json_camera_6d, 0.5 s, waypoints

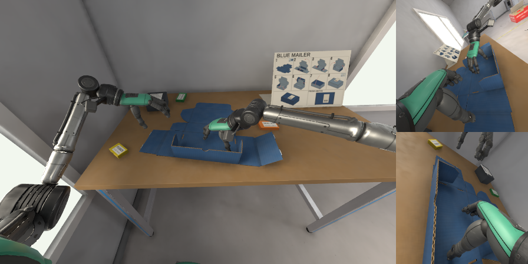R 75 44 548, 4 70 71, -77 -43 47, 96, tips 15 -14 123, 21 102 125, 4 106 126, -13 107 122, -28 104 102. L -166 -47 520, 38 65 65, -90 44 8, 88, tips 15 4 124, 21 -98 125, 4 -99 125, -13 -99 122, -28 -99 105. Base. Camera 418, -3 -76 -65
{"right": {"position": [0.075, 0.044, 0.548], "rotation": [-0.639, 0.563, -0.524, -0.768, -0.433, 0.472], "gripper": 0.096, "thumb": [0.015, -0.014, 0.123], "index": [0.021, 0.102, 0.125], "middle": [0.004, 0.106, 0.126], "ring": [-0.013, 0.107, 0.122], "little": [-0.028, 0.104, 0.102]}, "left": {"position": [-0.166, -0.047, 0.520], "rotation": [0.232, 0.616, -0.753, -0.895, 0.438, 0.083], "gripper": 0.088, "thumb": [0.015, 0.004, 0.124], "index": [0.021, -0.098, 0.125], "middle": [0.004, -0.099, 0.125], "ring": [-0.013, -0.099, 0.122], "little": [-0.028, -0.099, 0.105]}, "base": [0.000, 0.000, 0.000]}

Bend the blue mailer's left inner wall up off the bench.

{"right": {"position": [0.044, 0.046, 0.552], "rotation": [-0.542, 0.608, -0.581, -0.840, -0.366, 0.400], "gripper": 0.096, "thumb": [0.015, -0.013, 0.123], "index": [0.021, 0.106, 0.124], "middle": [0.004, 0.106, 0.126], "ring": [-0.013, 0.106, 0.122], "little": [-0.029, 0.104, 0.102]}, "left": {"position": [-0.223, -0.030, 0.572], "rotation": [0.348, 0.603, -0.718, -0.926, 0.338, -0.165], "gripper": 0.088, "thumb": [0.015, 0.004, 0.124], "index": [0.021, -0.099, 0.125], "middle": [0.004, -0.099, 0.125], "ring": [-0.012, -0.099, 0.122], "little": [-0.028, -0.100, 0.105]}, "base": [0.000, 0.000, 0.000]}
